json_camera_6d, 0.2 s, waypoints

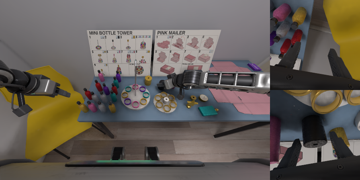R 183 -44 587, -29 1 96, -89 36 -27, 63. L -341 22 409, 0 30 95, -100 0 0, 60. Base. Head 0 53. Camera 490, 0 -61 -80
{"right": {"position": [0.183, -0.044, 0.587], "rotation": [0.351, 0.931, 0.098, -0.890, 0.365, -0.273], "gripper": 0.063}, "left": {"position": [-0.341, 0.022, 0.409], "rotation": [0.002, 0.954, -0.301, -1.000, 0.001, -0.003], "gripper": 0.060}, "base": [0.000, 0.000, 0.000], "head": [-0.002, 0.919]}

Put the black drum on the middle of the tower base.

{"right": {"position": [0.183, -0.044, 0.587], "rotation": [0.348, 0.934, 0.086, -0.893, 0.357, -0.275], "gripper": 0.041}, "left": {"position": [-0.342, 0.022, 0.409], "rotation": [-0.003, 0.952, -0.305, -1.000, -0.003, 0.001], "gripper": 0.060}, "base": [0.000, 0.000, 0.000], "head": [-0.002, 0.919]}
